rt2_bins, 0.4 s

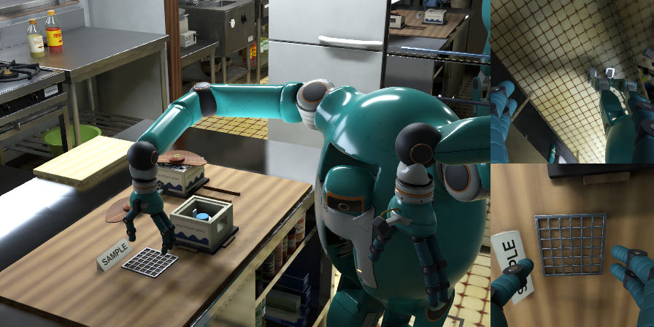R 466 -345 77, 0 1 -100, -51 86 1, 90, tips 0 -54 145, 12 53 147, -12 53 147. L 281 338 295, 0 0 -100, 0 -100 0, 126, tips 0 75 145, 12 -74 147, -12 -74 147. Base. Camera 984 972 896, -48 -78 -40, -85 52 -1

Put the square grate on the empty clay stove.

0 129 128 102 128 130 126 73 128 128 128 128 128 128 128 128 128 128 128 128 128 128 128 0 128 128 128 128 128 128 128 128 128 128 128 128
